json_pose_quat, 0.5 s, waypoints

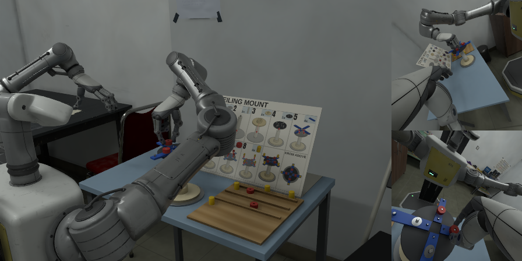R 553 77 187, 0 0 -100, -93 36 0, 9, tips 16 32 134, 17 67 135, 7 47 75, -11 43 67. L 510 449 235, 0 0 -100, -36 93 0, 104, tips 6 35 118, 25 -136 118, 7 -137 118, -12 -138 114. Base. Camera -252 -830 611, 68 66 -31, 68 -73 -5
{"right": {"position": [0.553, 0.077, 0.187], "rotation": [0.000, 0.565, -0.825, 0.000], "gripper": 0.009, "thumb": [0.016, 0.032, 0.134], "index": [0.017, 0.067, 0.135], "middle": [0.007, 0.047, 0.075], "ring": [-0.011, 0.043, 0.067]}, "left": {"position": [0.510, 0.449, 0.235], "rotation": [0.002, 0.182, -0.983, 0.002], "gripper": 0.104, "thumb": [0.006, 0.035, 0.118], "index": [0.025, -0.136, 0.118], "middle": [0.007, -0.137, 0.118], "ring": [-0.012, -0.138, 0.114]}, "base": [0.000, 0.000, 0.000]}

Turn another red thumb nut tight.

{"right": {"rotation": [-0.002, 0.157, -0.988, 0.004], "gripper": 0.000, "thumb": [0.017, 0.047, 0.130], "index": [0.019, 0.053, 0.130], "middle": [0.007, 0.047, 0.070], "ring": [-0.011, 0.045, 0.061]}, "left": {"position": [0.509, 0.448, 0.235], "thumb": [0.006, 0.035, 0.117]}}
